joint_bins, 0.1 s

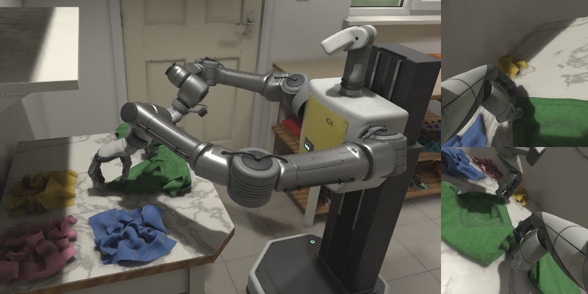R joints 66 65 -45 116 -120 80 -126, 599 -185 824, 8 1 -100, 99 14 8, 42, tips 14 22 134, 25 80 135, 7 80 135, -11 80 132. L joints 88 28 -63 67 -124 71 -131, 763 -52 827, 9 -1 -100, -98 17 -9, 39, tips 14 -23 134, 25 -78 135, 6 -78 135, -11 -79 132. Torso joints 478. Base. Camera 781 905 1457, -29 -82 -49, -95 31 5

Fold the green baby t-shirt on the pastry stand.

128 128 128 128 127 128 128 102 128 128 128 128 128 128 128 128 128 128 128 128 128 128 128 128 128 128 128 94 128 128 128 128 128 128 128 128 128 128 128 128 128 128 128 128
